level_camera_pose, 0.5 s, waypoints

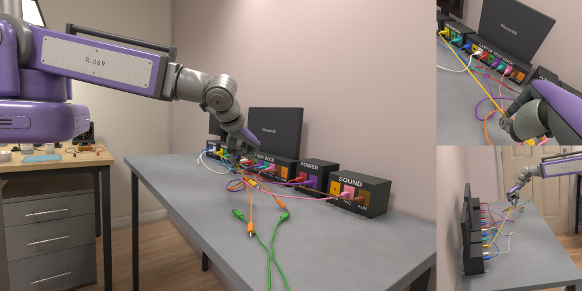R 59 146 662, -14 97 20, 81 0 59, 0, tips 18 42 122, 17 53 120, 7 32 73, -8 29 64, -17 31 56. Base. Camera 248, 1 14 99, 100 -5 0
R515536416486597520581500559000t500500500i500500500m500500500r500500500l500500500 B500500500

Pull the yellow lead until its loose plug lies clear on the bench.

R515536415486597520580500560000t499514494i503485494m500500497r500501498l501500502
